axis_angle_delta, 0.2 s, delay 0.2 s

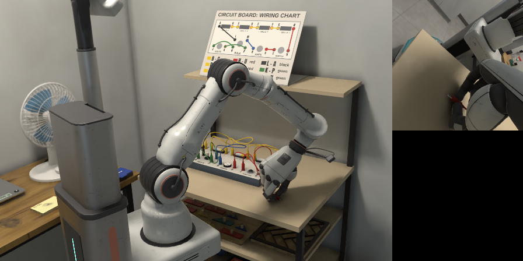R 502 -33 751, 3 31 -95, -100 -1 -4, 0, tips 24 54 154, 26 80 156, 9 64 89, -14 61 79, -31 60 72. Camera -537 -967 1519, 56 75 -34, 79 -61 -5

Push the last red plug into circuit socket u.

position: 1.2 -2.4 0.0; rotation: -0.16 0.01 0.99 21.2; thumb: 0.2 1.4 -0.7; index: 0.2 -1.3 -0.7; middle: 0.0 0.0 0.0; ring: 0.0 0.1 -0.1; little: 0.1 0.0 0.0
